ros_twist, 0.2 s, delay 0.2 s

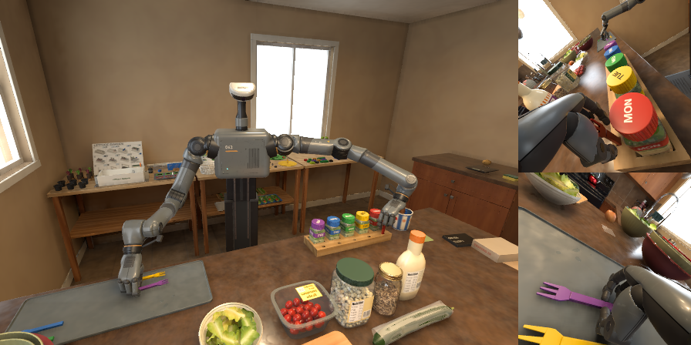R 587 -407 3, 0 1 -100, 100 0 0, 1, tips 18 32 107, 25 56 108, 6 44 71, -13 40 63. L 366 669 83, -2 -2 -100, -51 86 -1, 21, tips 16 -21 124, 26 -72 125, 6 -44 74, -13 -40 66. Base. Camera 1347 -64 701, -94 11 -32, 12 99 1

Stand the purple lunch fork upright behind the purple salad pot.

right_twist: {linear: {x: 0.000, y: 0.000, z: 0.000}, angular: {x: 0.00, y: 0.00, z: 0.00}}
right_gripper: {position: 0.000}
right_thumb: {thumb_x: 0.000, thumb_y: 0.000, thumb_z: 0.000}
right_index: {index_x: 0.000, index_y: 0.000, index_z: 0.000}
right_middle: {middle_x: 0.000, middle_y: 0.000, middle_z: -0.008}
right_ring: {ring_x: 0.000, ring_y: 0.000, ring_z: -0.008}
left_twist: {linear: {x: 0.000, y: 0.000, z: 0.000}, angular: {x: 0.00, y: 0.00, z: 0.00}}
left_gripper: {position: 0.021}
left_thumb: {thumb_x: 0.000, thumb_y: 0.000, thumb_z: 0.000}
left_index: {index_x: 0.000, index_y: 0.000, index_z: 0.000}
left_middle: {middle_x: 0.000, middle_y: 0.000, middle_z: 0.000}
left_ring: {ring_x: 0.000, ring_y: 0.000, ring_z: 0.000}
cmd_vel: {linear: {x: 0.000, y: 0.000}, angular: {z: 0.00}}
